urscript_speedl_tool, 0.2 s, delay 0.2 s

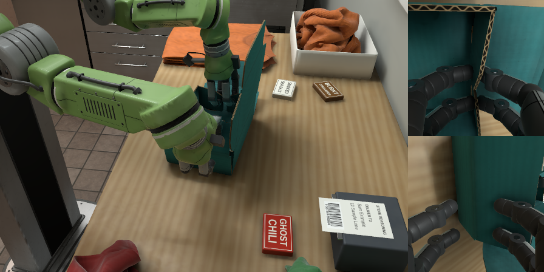R 1 514 604, 17 76 63, 23 -65 72, 37, tips 19 -27 146, 18 27 146, -18 27 147, -18 -27 147. L 57 571 860, 18 98 9, 29 -14 95, 0, tips 18 4 146, 18 -9 141, -18 -7 139, -18 7 140. Base. Camera 613, 0 63 78, 100 0 0

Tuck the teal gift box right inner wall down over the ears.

speedl(in_tool([0.018, 0.029, 0.078, 0.70, -0.57, -0.09]), a=5) # right
rq_move(179) # right
set_thumb([0.000, 0.000, 0.000]) # right
set_index([0.000, 0.000, 0.000]) # right
set_middle([0.000, 0.000, 0.000]) # right
set_ring([0.000, 0.000, 0.000]) # right
speedl(in_tool([0.000, 0.002, 0.000, 0.00, 0.00, 0.00]), a=5) # left
rq_move(255) # left
set_thumb([0.000, 0.000, 0.000]) # left
set_index([0.000, 0.000, 0.000]) # left
set_middle([0.000, 0.000, 0.000]) # left
set_ring([0.000, 0.000, 0.000]) # left
set_base([0.000, 0.000, 0.00])
